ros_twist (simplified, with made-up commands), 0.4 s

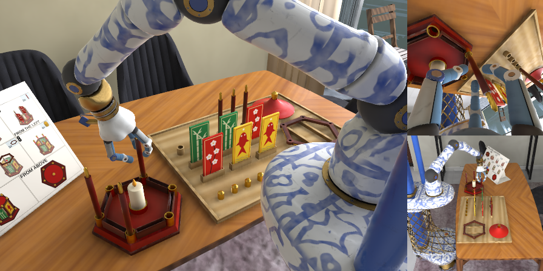R 480 304 877, 7 -35 -93, 17 -92 36, 31, tips 0 -24 146, 20 12 147, -21 12 147. Base. Camera -162 483 1366, 71 -42 -57, -52 -86 -1

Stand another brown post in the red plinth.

twist: {linear: {x: 0.002, y: -0.008, z: 0.081}, angular: {x: 0.38, y: 0.06, z: 0.00}}
gripper: {position: 0.033}
thumb: {thumb_x: 0.000, thumb_y: 0.000, thumb_z: 0.000}
index: {index_x: 0.000, index_y: 0.000, index_z: 0.000}
middle: {middle_x: 0.003, middle_y: -0.003, middle_z: -0.002}
cmd_vel: {linear: {x: 0.000, y: 0.000}, angular: {z: 0.000}}
